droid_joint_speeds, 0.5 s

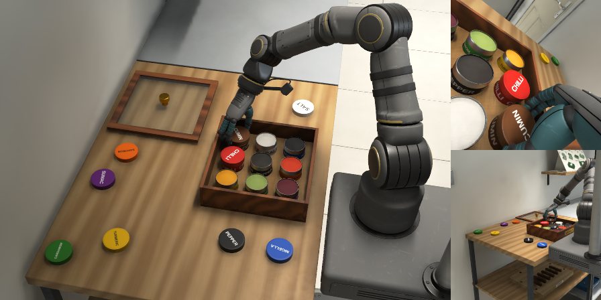R joints 72 34 37 104 22 53 -108, 415 -174 880, 0 0 -100, 57 82 0, 50, tips 12 9 105, 17 72 105, 3 71 105. Torso joints 517. Base. Camera 233 846 1887, 14 -68 -72, -98 -20 -1

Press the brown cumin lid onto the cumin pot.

[-0.01, 0.06, -0.02, 0.01, -0.01, -0.05, -0.03, 0.58, 0.006, 0.047, -0.027, 0.000, -0.032, -0.012, 0.000, -0.018, -0.006, 0.000, 0.000, 0.000, 0.000]
